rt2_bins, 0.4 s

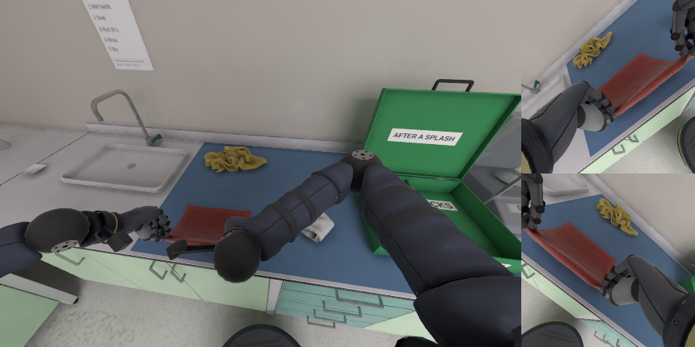R 353 45 1010, 1 10 -99, 100 -6 0, 0, tips 16 40 124, 21 54 125, 4 55 126, -13 49 121, -28 51 110. L 401 246 1010, -4 -10 -99, -92 40 0, 0, tips 16 -41 123, 21 -56 126, 4 -55 125, -12 -50 122, -27 -52 109. Base. Head -6 43. Camera 133 -8 1477, 73 -7 -68, -10 -100 0

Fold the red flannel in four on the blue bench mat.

0 134 127 127 128 128 128 255 128 128 128 128 128 128 128 128 128 128 128 128 128 128 128 135 127 127 128 128 128 255 128 128 128 128 128 128 128 128 128 128 128 128 128 128 128 128 128 128 128 128
